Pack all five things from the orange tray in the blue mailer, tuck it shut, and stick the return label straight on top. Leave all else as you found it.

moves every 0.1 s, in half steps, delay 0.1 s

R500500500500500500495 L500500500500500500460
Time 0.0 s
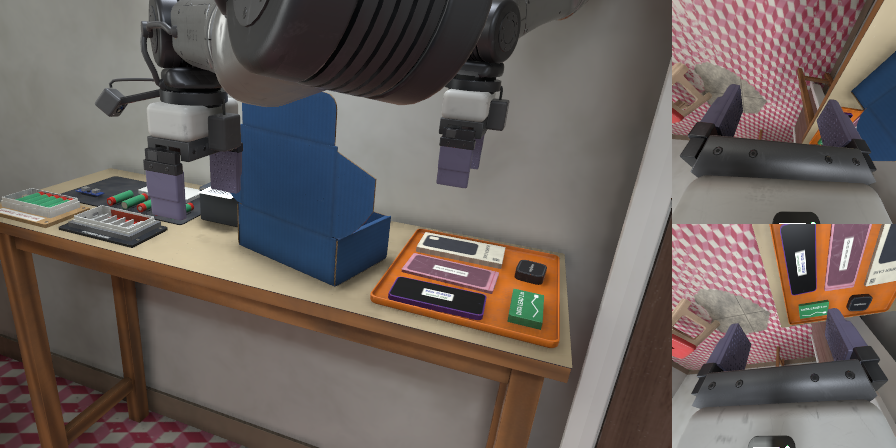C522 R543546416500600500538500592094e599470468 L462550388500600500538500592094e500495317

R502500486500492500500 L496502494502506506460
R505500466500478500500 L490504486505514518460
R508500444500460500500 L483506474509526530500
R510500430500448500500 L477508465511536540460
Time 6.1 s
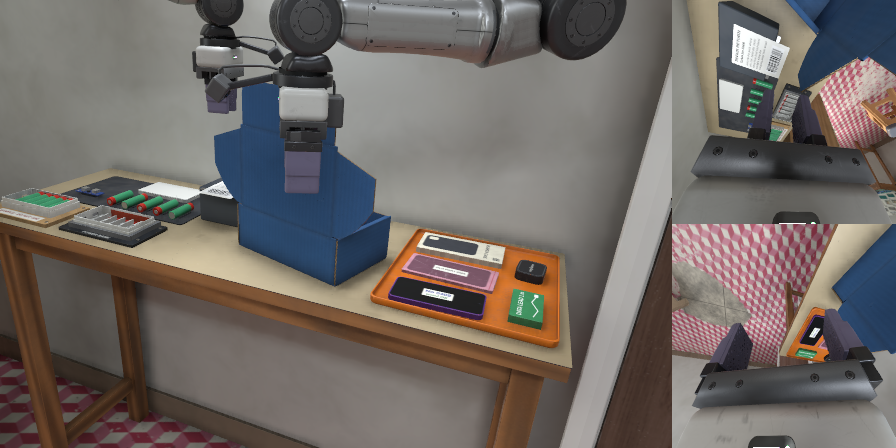C522 R490546401500600500496500600089e571492411 L453541491500600500474500403026e387462461

B505513426
B504513431
B503512436
B503510442
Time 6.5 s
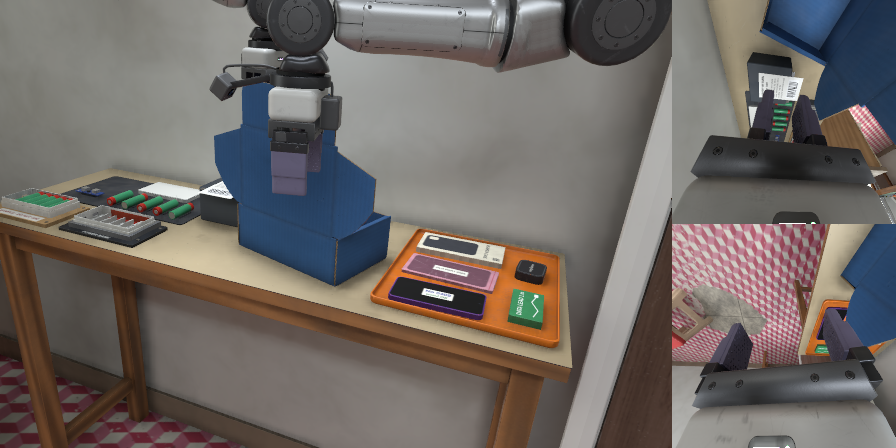C522 R489546399500600500518500598089e570492392 L473541494500600500454500411026e401462479

B502509448
B501508456
B500506464
B500505472
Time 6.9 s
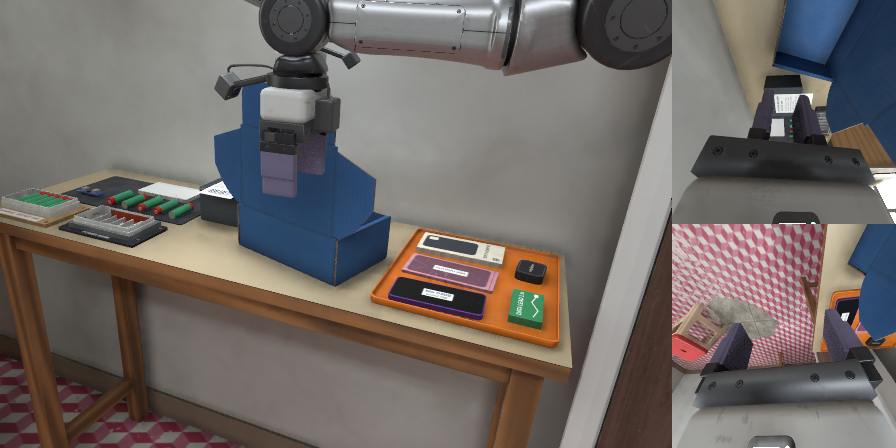C522 R488546398500600500531500595089e568492382 L485541494500600500443500418026e410462487

B500503480
B500502489
hold
hold
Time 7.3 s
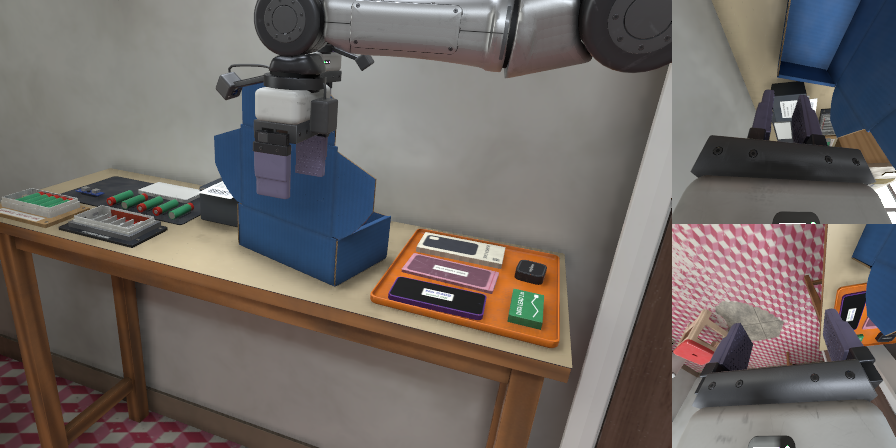C522 R488546397500600500537500593089e567492376 L491541493500600500437500422026e416462491

hold
hold
hold
R500508500e500508500 L500508500e500508500
R500522500e500522500 L500522500e500522500
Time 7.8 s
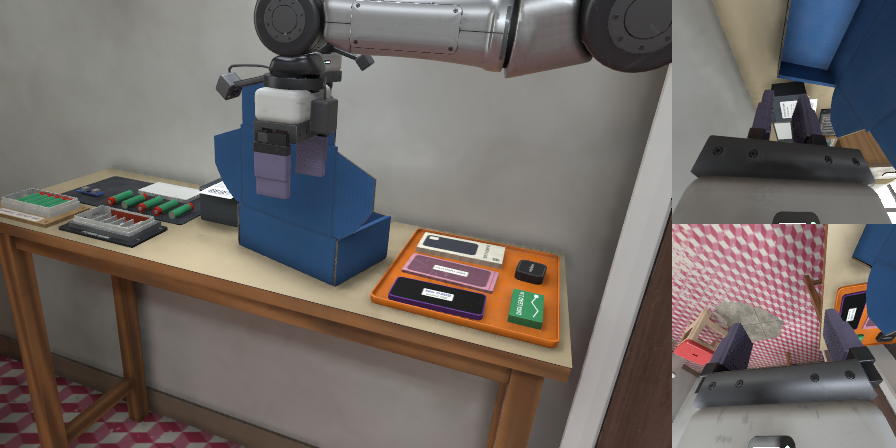C522 R488546397500600500537500593089e567493376 L491541493500600500438500422026e416462491

R500536500e500536500 L500536500e500536500
R500546500e500542500 L500548500e502544498
R500552500e498544498 L500552500e502548496
R500548500e498542498 L500548498e500546498
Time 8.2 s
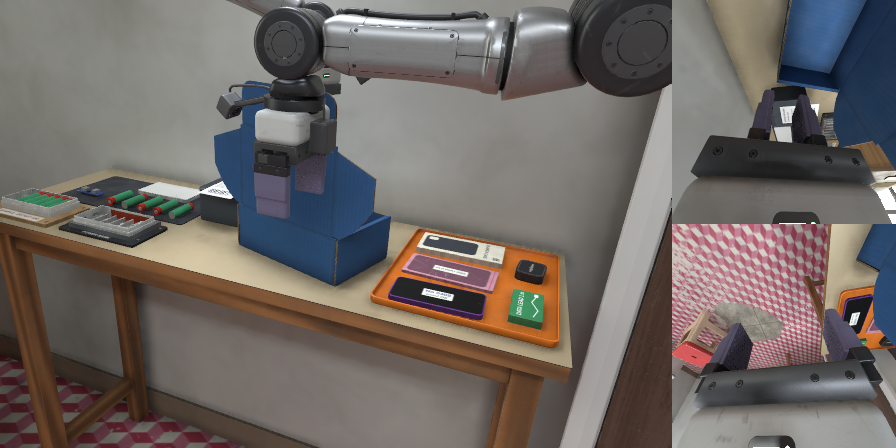C522 R488553397500600500537500593089e567499376 L491548493500600500438500422026e416469491

R500544500e500542500 L500542500e500542500
R500542500e500542500 L500542502e500540500
R500540500e500542500 L500540500e500540500
R500538498e500540500 L500538498e500540500
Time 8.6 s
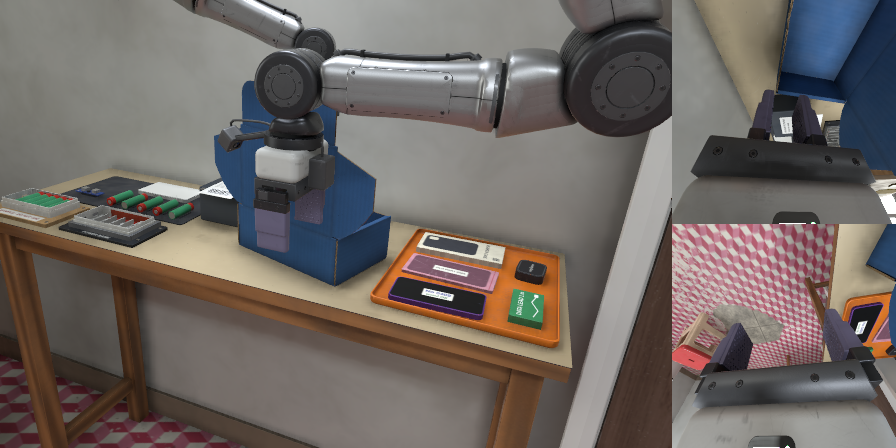C522 R488565397500600500537500593089e566510375 L490560493500600500437500422026e416480490

R500538500e500540500 L500538500e500540500
R500530500e502540502 L500530502e498536504
R500516500e502530502 L500516500e498524506
hold
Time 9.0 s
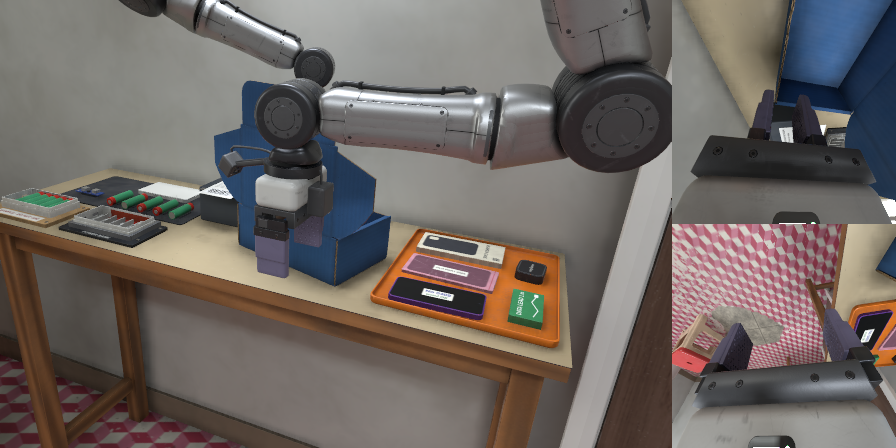C522 R488572397500600500537500593089e567518376 L491567493500600500437500422026e416488491

hold
L500502500
hold
R500502500 L500502500
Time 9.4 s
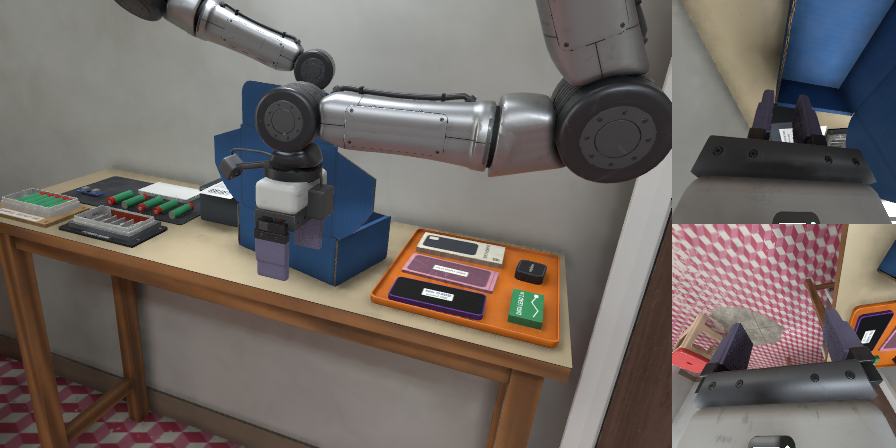C522 R488572397500600500537500593089e567518376 L491567493500600500437500422026e416488491

R518504503 L502512500
R544506508 L504528498
R576510513 L506536496
R595512516 L508534498
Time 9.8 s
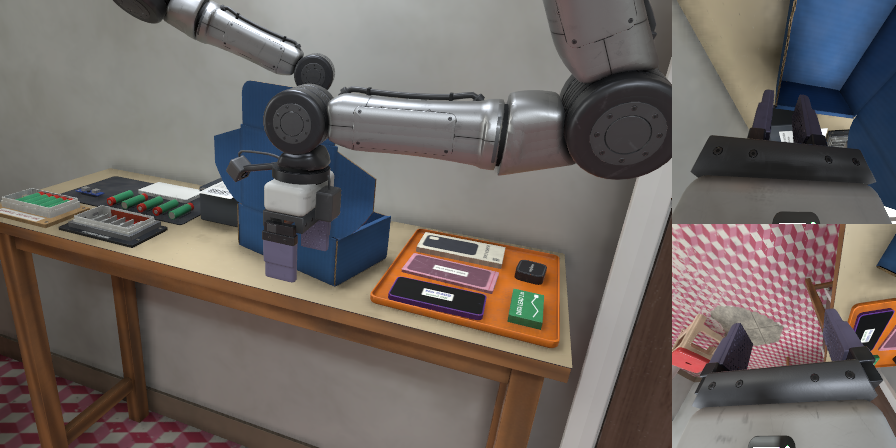C522 R492572397500600500537500593089e570516375 L491570493500600500438500422026e417489490

R603514522 L504524500
R601516530
R598518540 L500502500
R594518548
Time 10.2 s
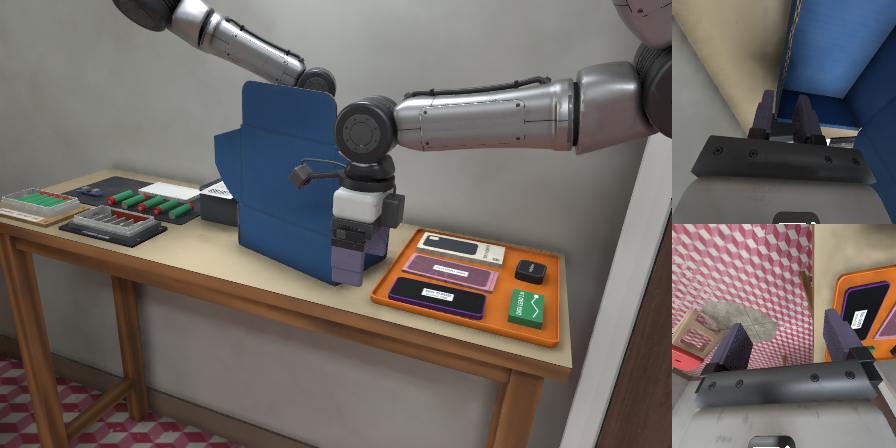C522 R513575402500600500537500593089e585505372 L492575493500600500437500422026e419492488

R590518556e539456516
R583518564
R577516573
R569514581
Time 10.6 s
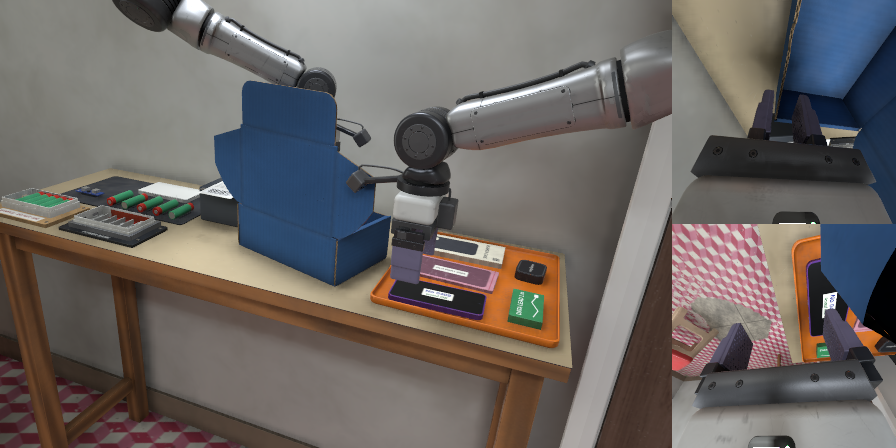C522 R535580416500600500537500593089e594494376 L492575493500600500437500422026e419492488

R560512587
R554510594
R552508594
R552508594
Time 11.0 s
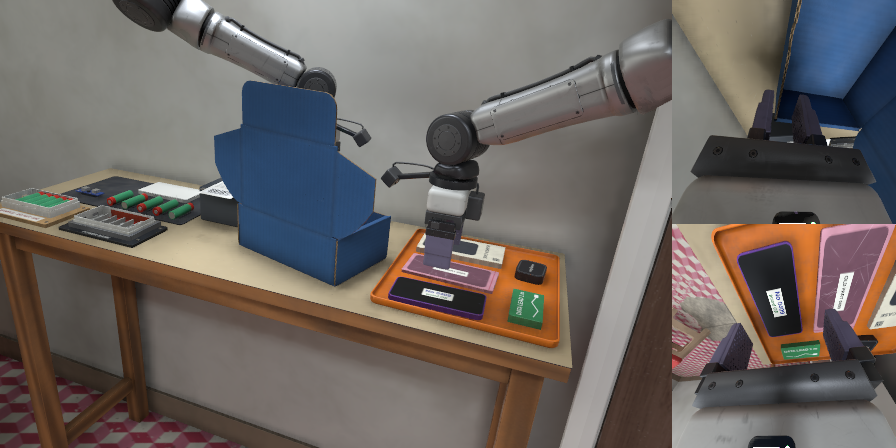C522 R548582435500600500537500593089e594493385 L492575493500600500437500422026e419492488

R552508594
R550508594
R552508594500500500500e481496561
R552508592e475496565
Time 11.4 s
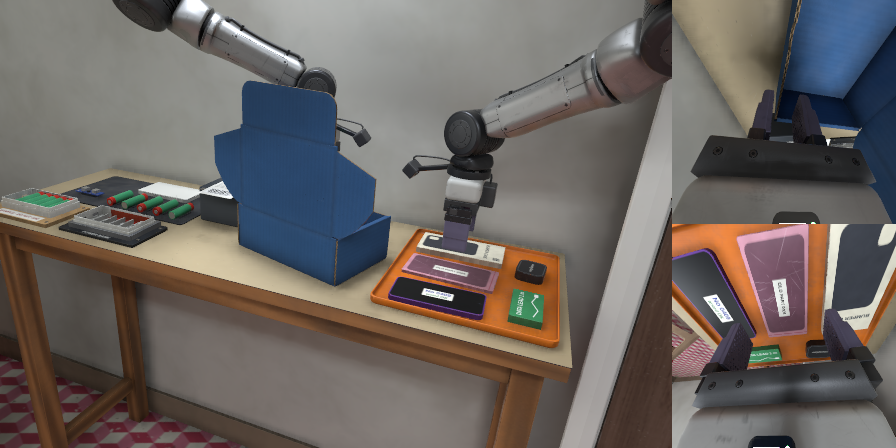C522 R559584455500600500537500593089e591492397 L492575493500600500437500422026e419492488

R545506580
R533504563
R519504535
hold
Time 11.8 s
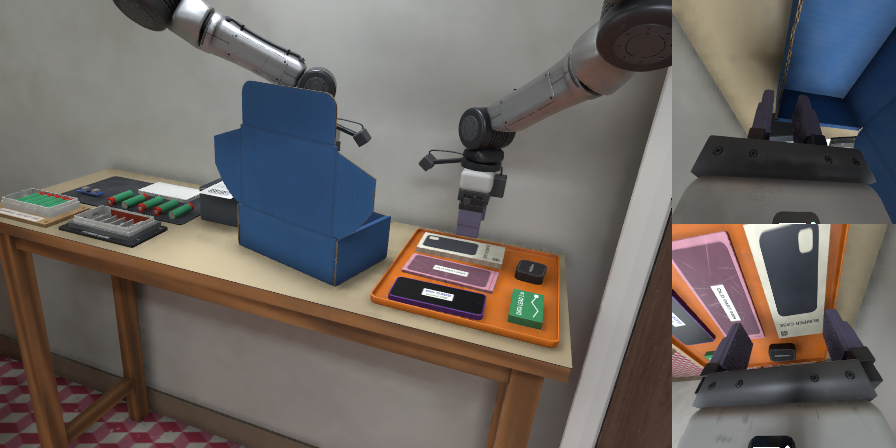C522 R567585471500600500537500593089e586492407 L492575493500600500437500422026e419492488

R502500500
R500500500
hold
L498514502
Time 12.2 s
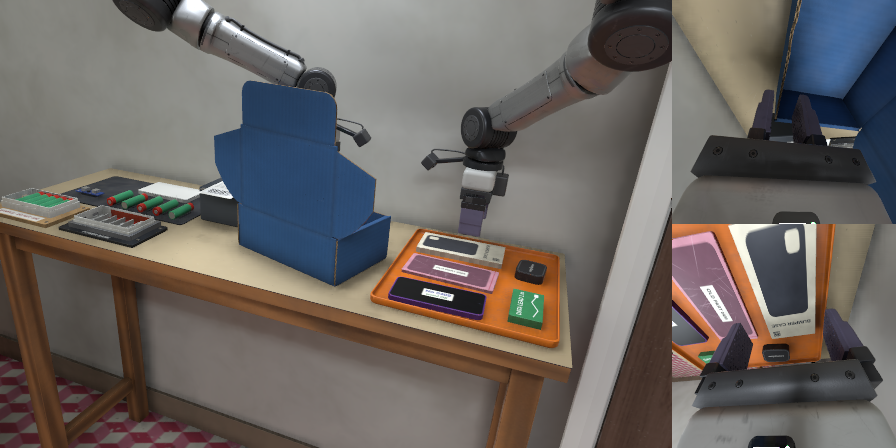C522 R568585472500600500537500593089e586492407 L492575493500600500437500422026e419492488

L498532502
L500546500
L500552500500500500474
L500550500
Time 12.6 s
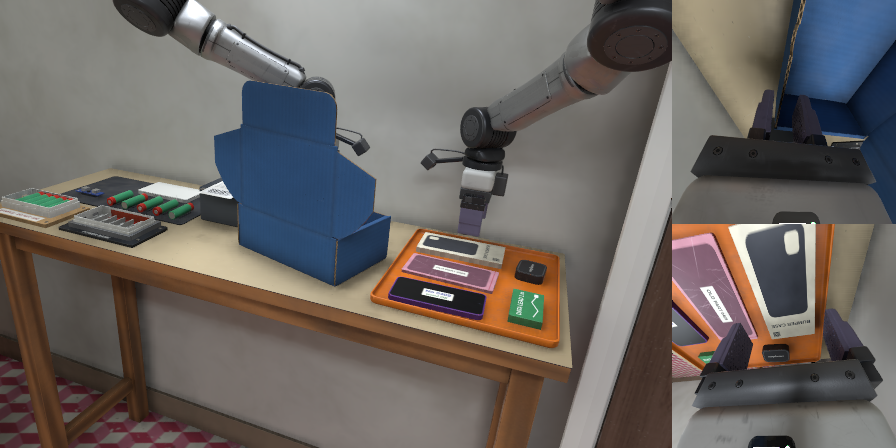C522 R568585472500600500537500593089e586493407 L492581493500600500437500422026e421494486

L500544500
L500528500
L500512500
R500500500
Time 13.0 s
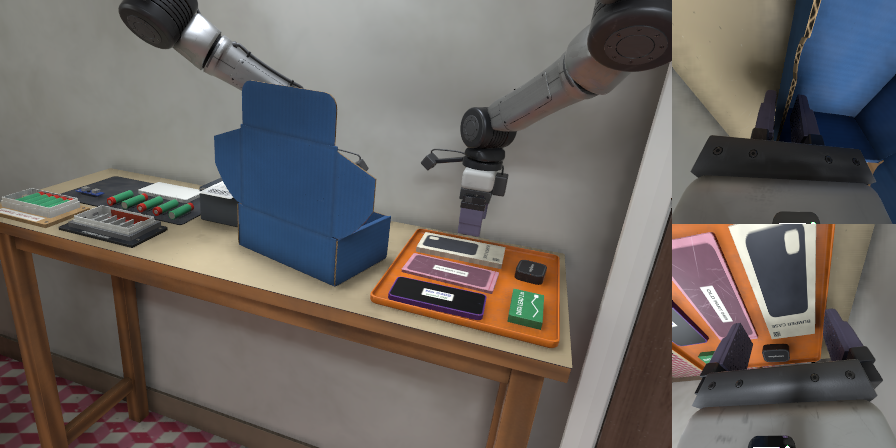C522 R568585472500600500537500593089e586493407 L492590493500600500437500422017e424498482

hold
hold
hold
L494488498500496500500
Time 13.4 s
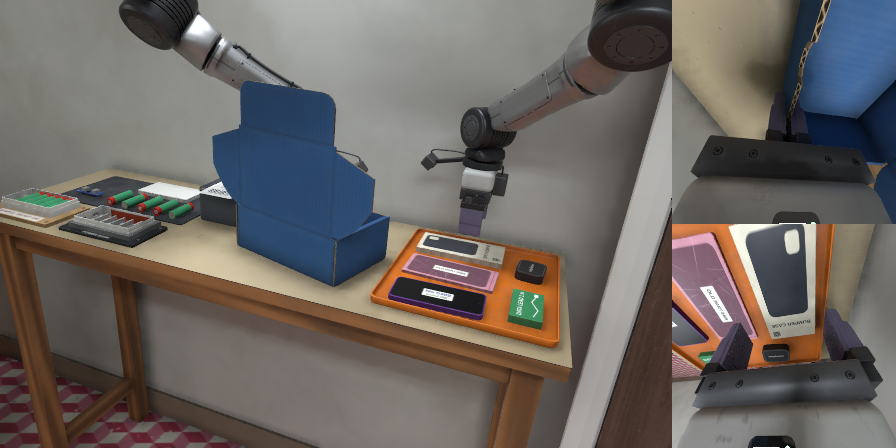C522 R568585472500600500537500593089e586493407 L492590493500600500437500422003e424499482

L488478496500488500500
L472478491500472500500
L459488482498456500500
L449496474498446500500e442506500
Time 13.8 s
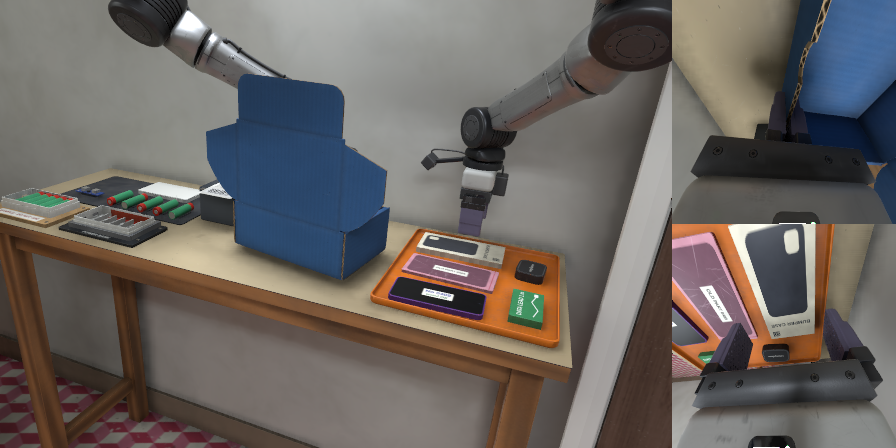C522 R568585472500600500537500593089e586493407 L488586491500600501450501413003e419498483

L447496470500442502500
L449496468500440502500
L452498462498438500500
L456500458498438498500
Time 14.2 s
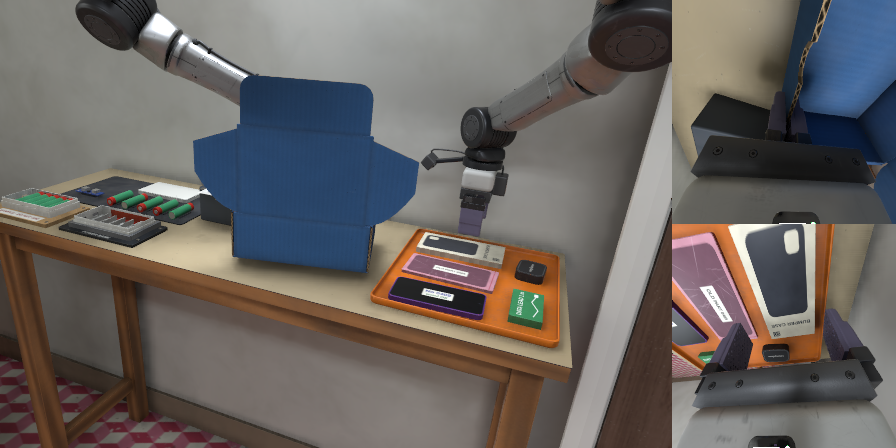C522 R568585472500600500537500593089e586493407 L475586484500600500498500400003e403501480

L460500456498440500500
L466498453500440500500
L472498451500438500500
L478500447500438500500
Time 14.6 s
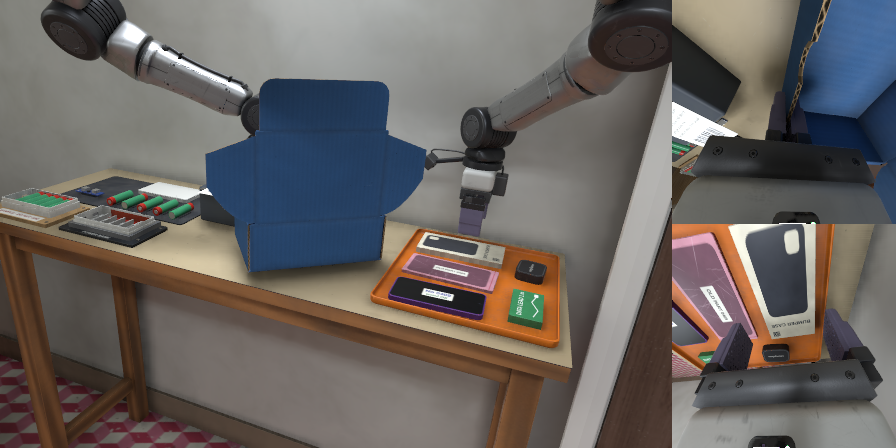C522 R568585472500600500537500593089e586493407 L468585475500600501537501407003e395504475

L482500447498438500500e473520465
L490500448498440498500
L496500448500440498500
L502500446500440500500
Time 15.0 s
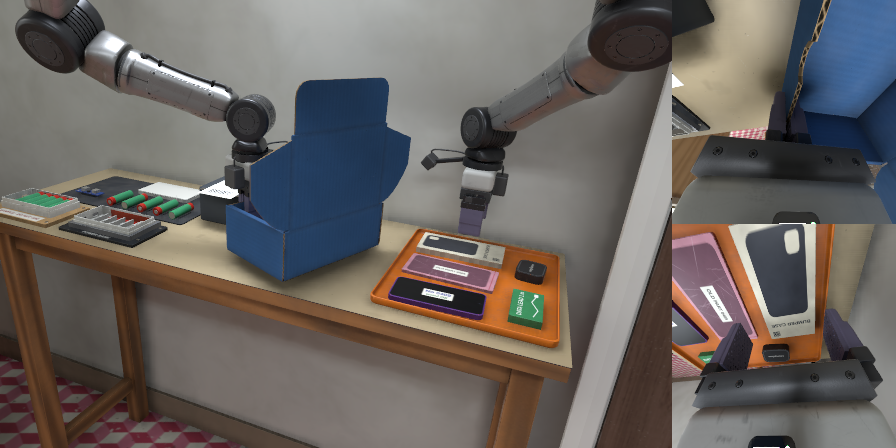C522 R568585472500600500537500593089e586493407 L465585463500600500578500438003e388511465

L510500448500440500500
L516500453500440500500
L520500455500438500500e510530452
L526500457500438498500e516530453
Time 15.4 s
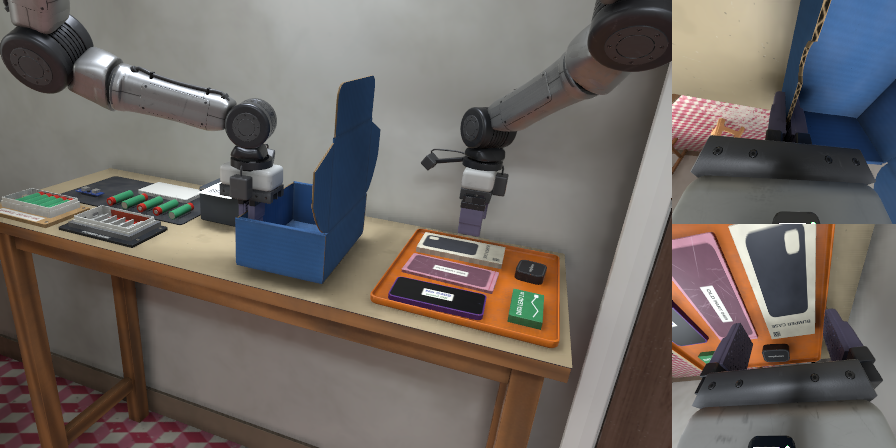C522 R568585472500600500537500593089e586493407 L467585453499600500596501473003e388516457

L532500463500440498500e522530451
L537500468500440500500e530528449
L541500472502440500500e536526449
L547500476502440498500e540524450
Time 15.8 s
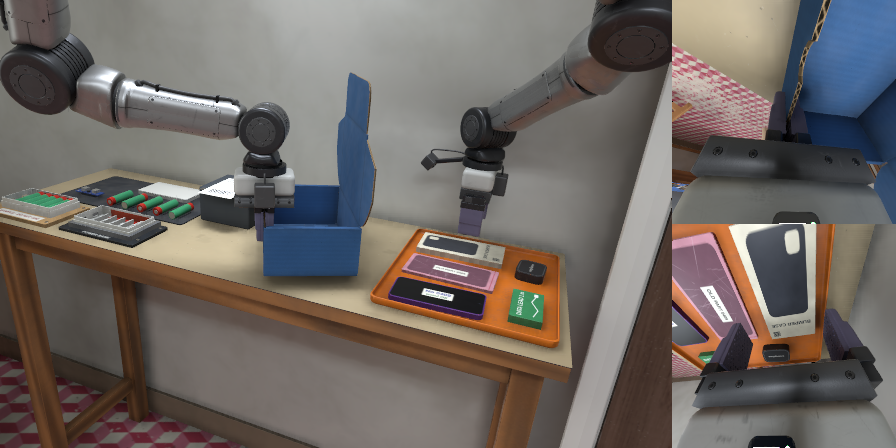C522 R568585472500600500537500593089e586493407 L474585446500600499598500519003e393522446

L549500482500438498500e546524450
L552500490500438500500e552520452
L554502496502440500500e556516456
L556502504502440500500e560512462
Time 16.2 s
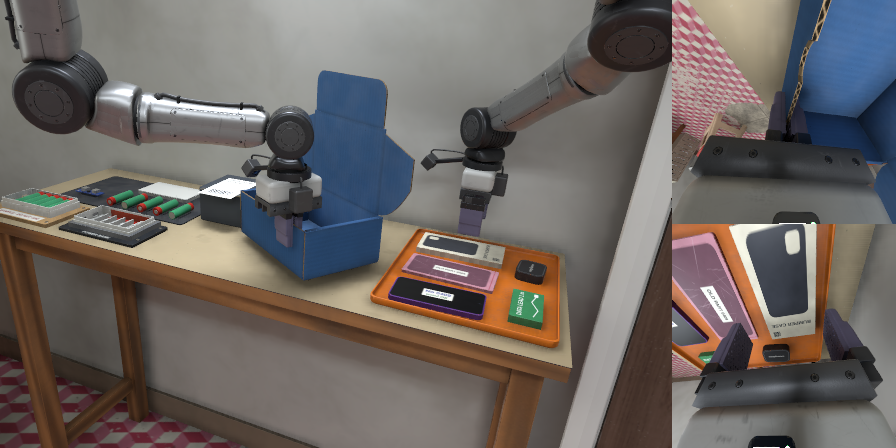C522 R568585471500600500537500593089e586493407 L485586442500600499579501561003e403527435

L556502512502440500500e561508467
L551504518502446500500e559504474
L545506518500454500500e551502482
L529514515500470498500
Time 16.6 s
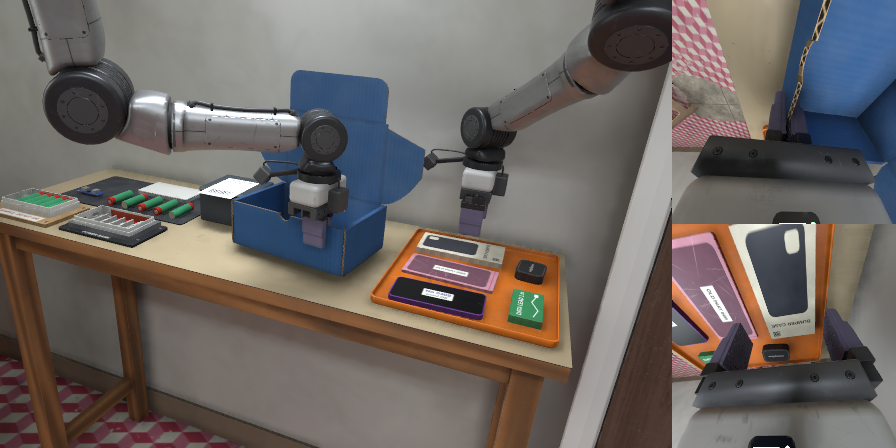C522 R568586471500600500537500593089e586493407 L498587445500600499543501590003e419529427

L514520509502486500521
L502514504
hold
L500500500
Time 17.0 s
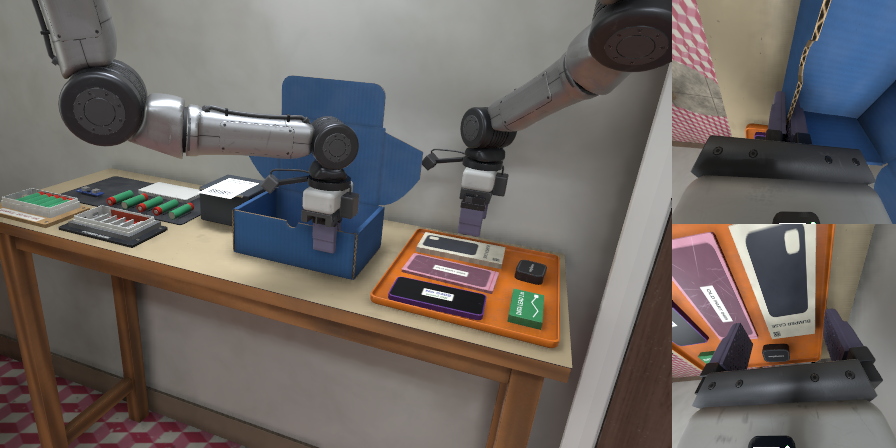C522 R568585471500600500537500593089e586493407 L499590446500600500537500593003e421529427

hold
hold
hold
hold
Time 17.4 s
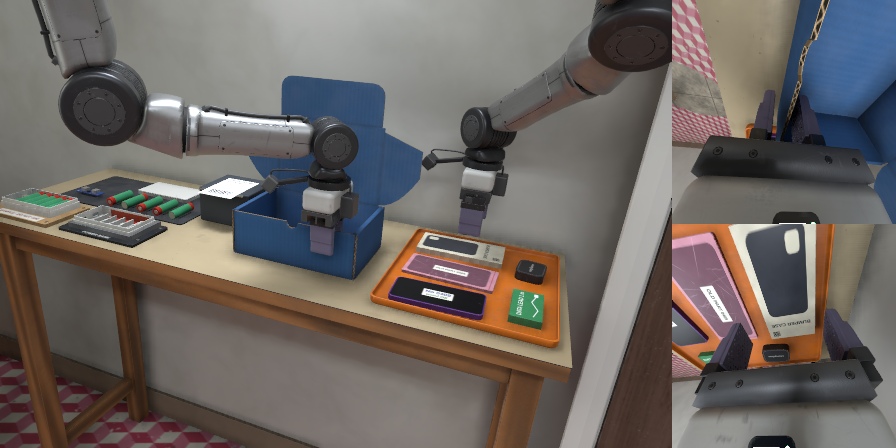C522 R568585472500600500537500593089e586493407 L499590446500600500538500593024e421529427

L500500500500498500500
hold
hold
L500470500
L498440500500502500506
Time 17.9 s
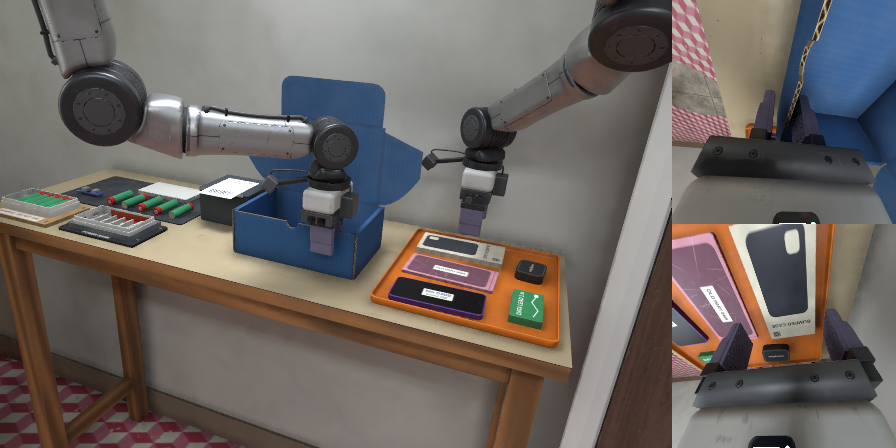C522 R568586472500600500537500593089e586493407 L499589446500600500537500593024e421529426

L490414504500506500500e479498513
L478402505500514500500e471498523
L456400510502526502500e457496530
L437410513504536502500e442494540
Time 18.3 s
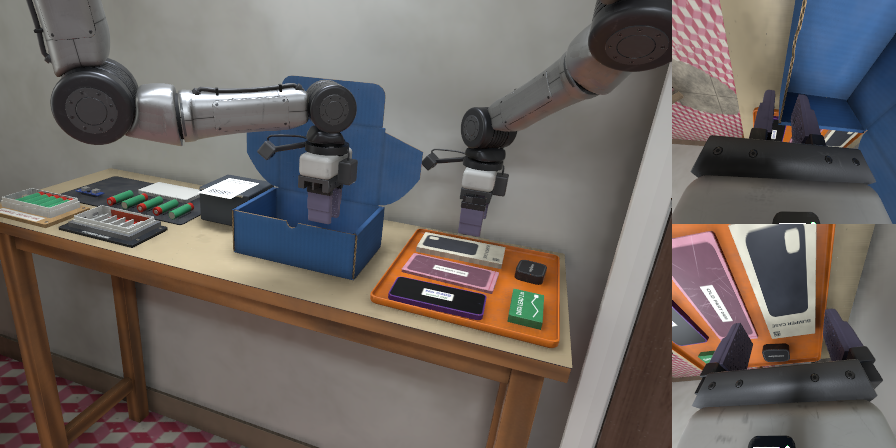C522 R568585472500600500537500593089e586493407 L497573447500600500542500591024e417529429

L419428523504548502500e424486553
L409452534504556502500e409476562
L402480546504560504500e399466566
L402502552506564504500e393456564
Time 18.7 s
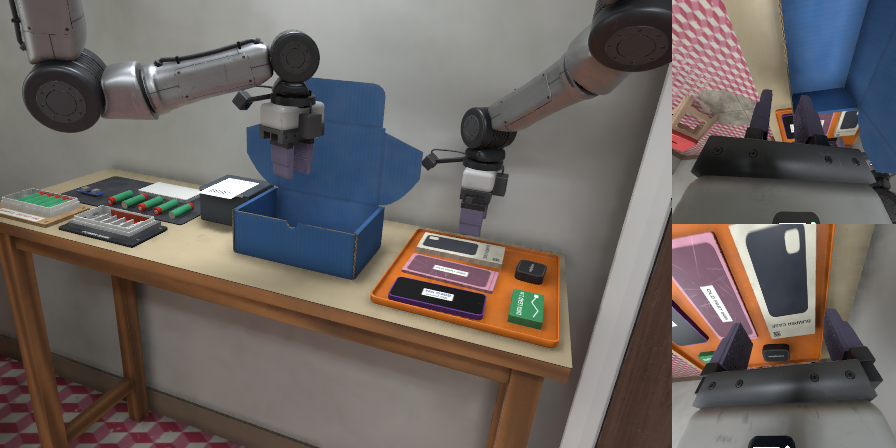C522 R568585472500600500537500593089e586493407 L479557453500600504573497568030e396524442

L402514556506564504500e394448558
R498504500 L402518558504564502500e396440552
R490524506 L402520558504562502500e398432546
R480546509 L404518558506562502500
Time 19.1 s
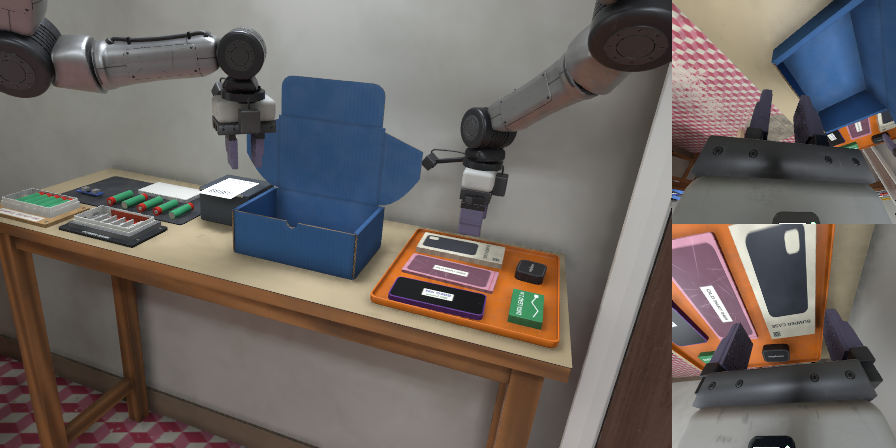C522 R568586472500600500537500593089e586493407 L460559463500600508595498533030e379515451

R482554507 L403518560506562502500
R490550504 L409516560504558502500
R498542502 L428514551504548502500
R500534502500500500488 L446510538502536502500
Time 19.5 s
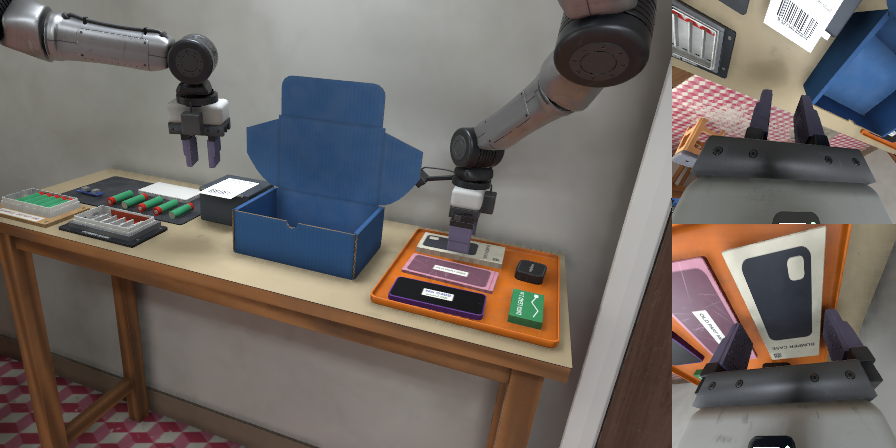C522 R564597473500600500537500593089e576500411 L438563478503599511599499483030e357497459

R500520498 L471506521502520500500
R502508498
hold
L500500498
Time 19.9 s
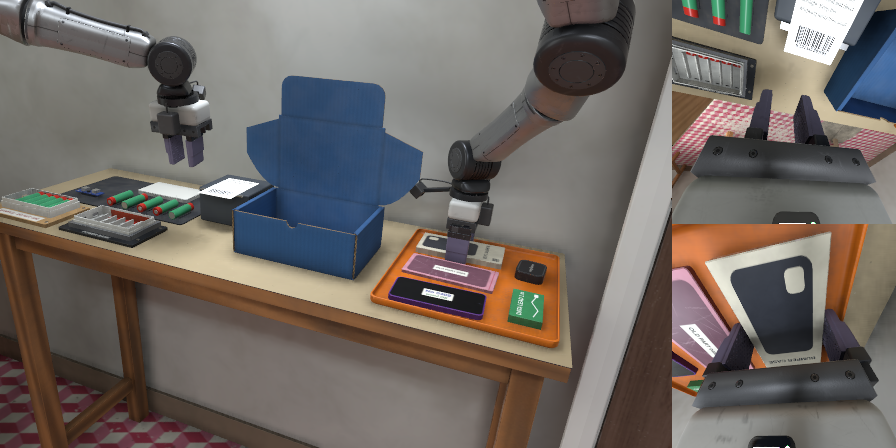C522 R564601473500600500537500593082e573501412 L432565481504599512596500471030e354493459

hold
R500500498500500500495
hold
R500500500
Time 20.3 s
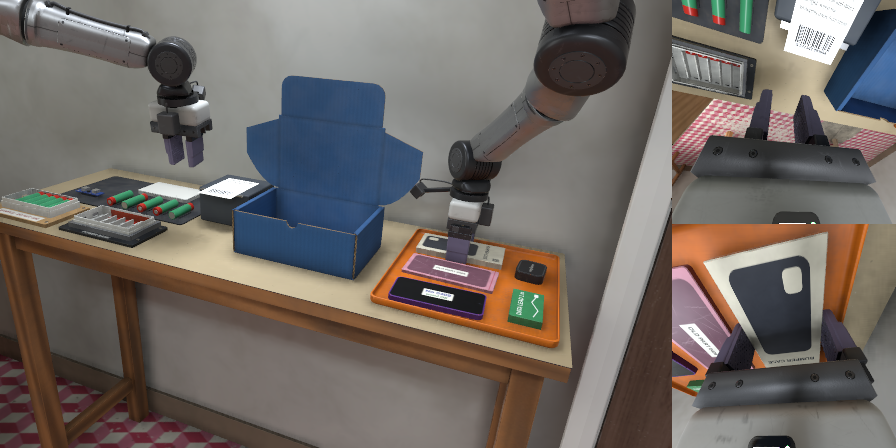C522 R564601473500600500537500593081e574501412 L432565481504599512596500471030e354493459

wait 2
R500474500
R496448494
R489436476
R474438455e558468458
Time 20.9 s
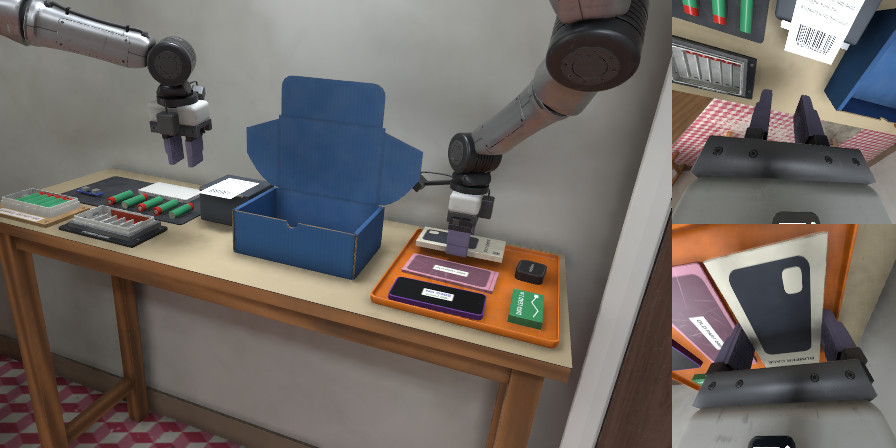C522 R564594472500600500537500593081e581497408 L432564481504599512596500471030e354493459

R459444434e554470452
R451450424e546478448
R439456421e534486451
R429458433
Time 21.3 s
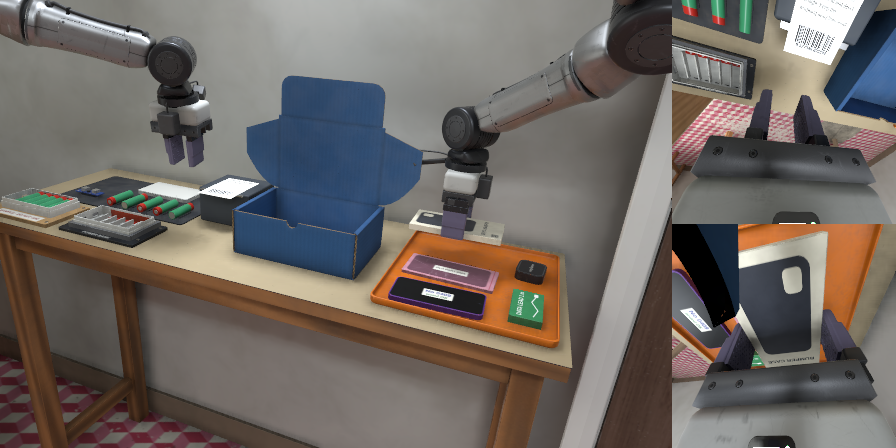C522 R555582458500600500537500593081e591492397 L432565481504599512596500471030e354493459

R412464456
R401472478
R394482502
R395490520
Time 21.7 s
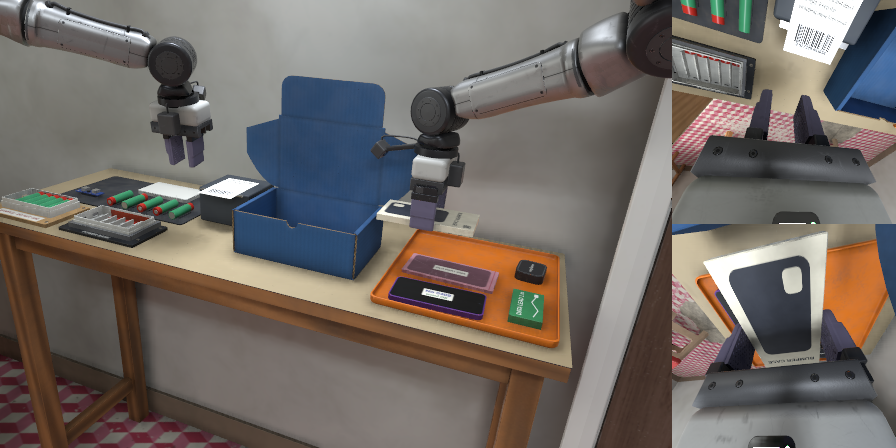C522 R539575450500600500537500593081e590494397 L432565481504599512596500471030e354493459

R395494532
R398498538
R402504546
R404506552e419522563
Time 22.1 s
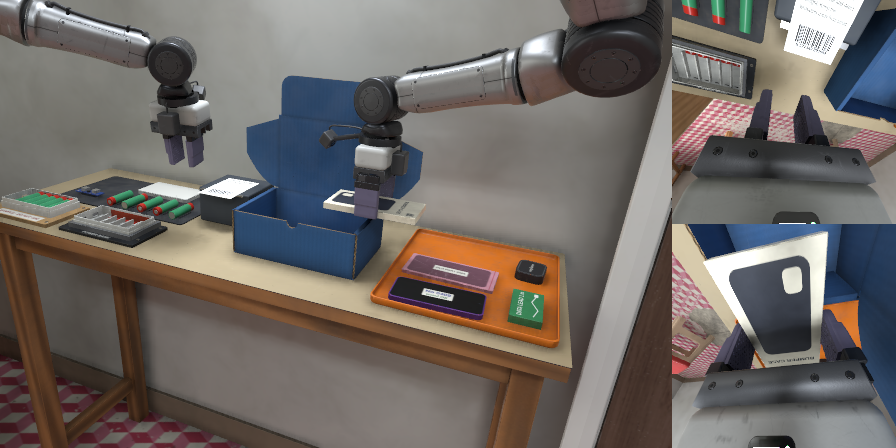C522 R514574457500600500537500593081e573503411 L432565481504599512596500471030e354493459

R406508554e415516563
R410508552e416512555
R426506543
R445502532
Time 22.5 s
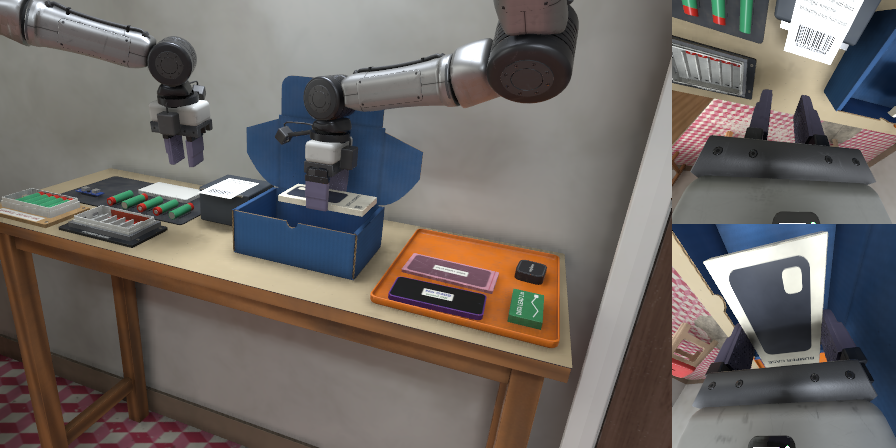C522 R496575467500600500537500593081e559505420 L432564481504599512596500471030e354493459

R473502517
R492500506
hold
hold
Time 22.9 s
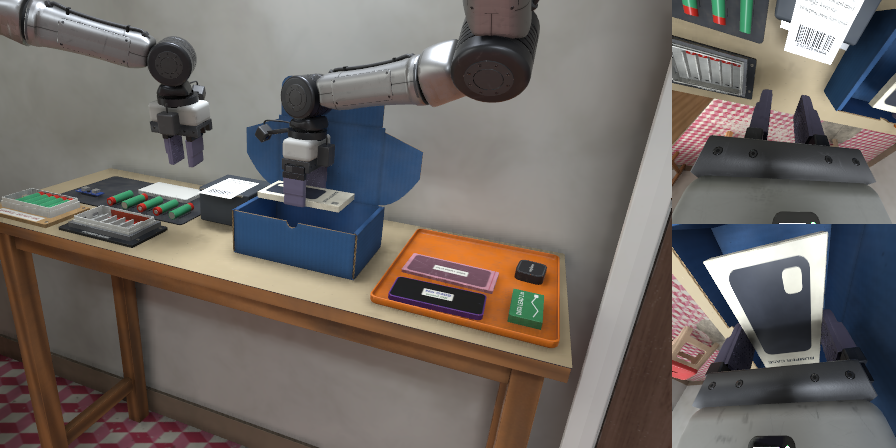C522 R489576471500600500537500593081e551506424 L432565481504599512596500471030e354493459

R500524500
R500552500
R498578498
R500586498 L500500500
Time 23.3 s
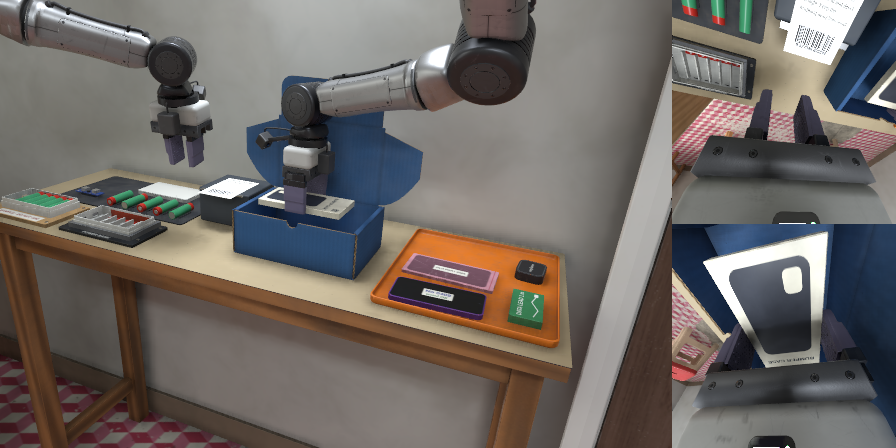C522 R489581471500600500537500593081e549507424 L432565481504599512596500471030e354493459

R500574500
R500554500
R500538500
R502526500500500500511
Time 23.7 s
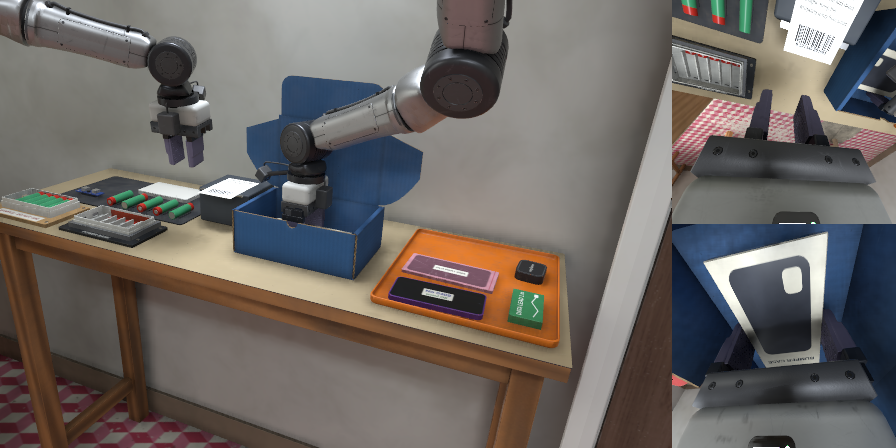C522 R489597471500600500537500593081e540511422 L432565481504599512596500471030e354493459

R500512500
R500504500
hold
hold
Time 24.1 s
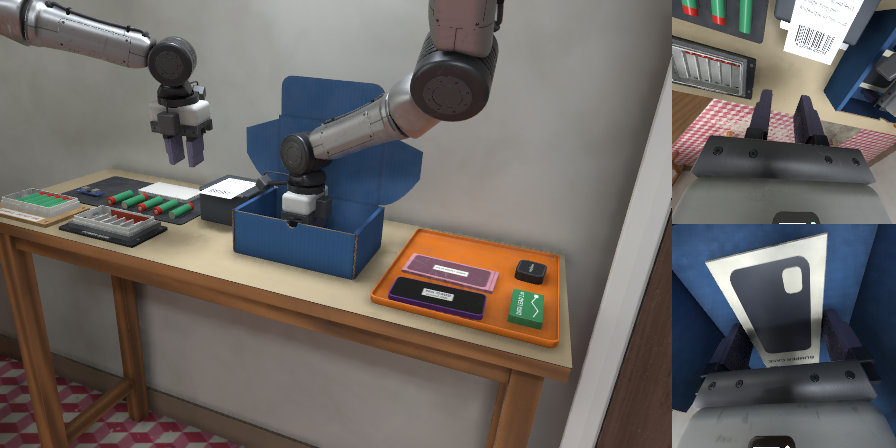C522 R489601471500600500537500593092e538512421 L432565481504599512596500471030e354493459

hold
R500474500
R500444500
R502416502e552476512
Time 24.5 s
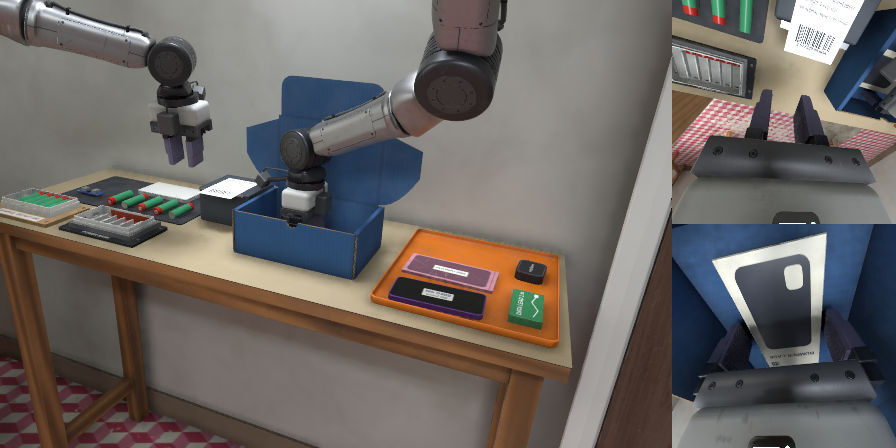C522 R488597471500600500537500593092e539512421 L432565481504599512596500471030e354493459

R502404500e553472514
R510412494e552476506
R521432483e552482496
R543458466500502500500e563486479
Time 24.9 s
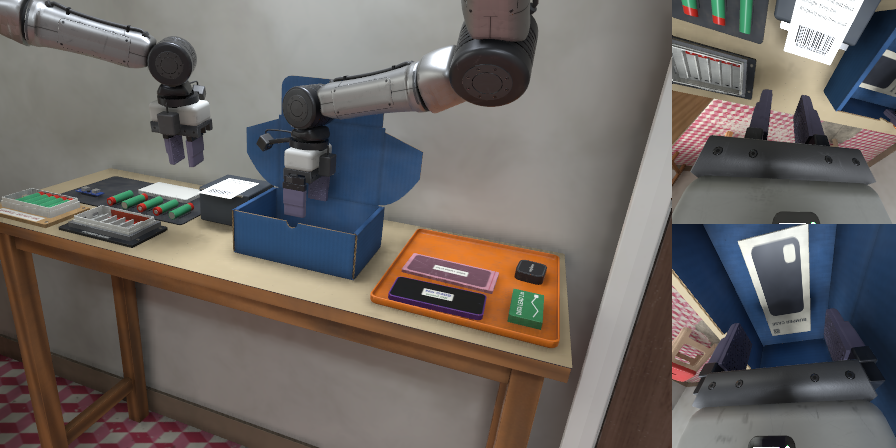C522 R490578470500600500537500593092e550507423 L432565481504599512596500471030e354493459

R564480451
R579494439500502500500
R585500437498504500500
R590504442
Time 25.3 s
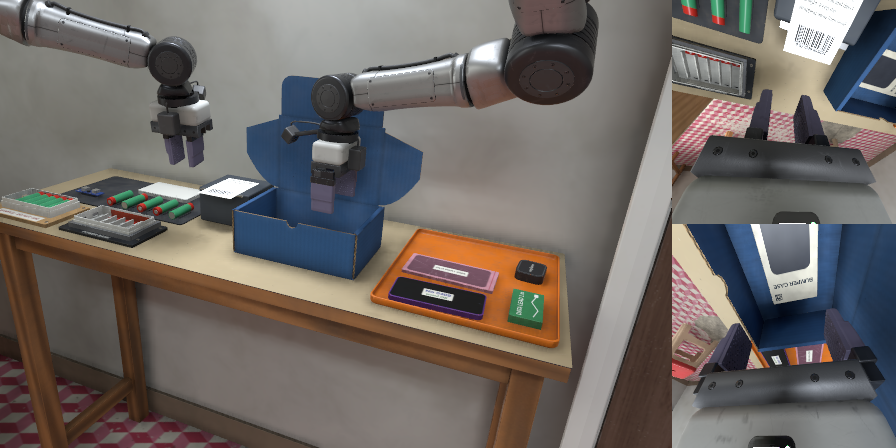C522 R504574459500600501538500592092e566504415 L432565481504599512596500471030e354493459

R594508450500502500500
R598514460
R601518470500502500500
R603524482
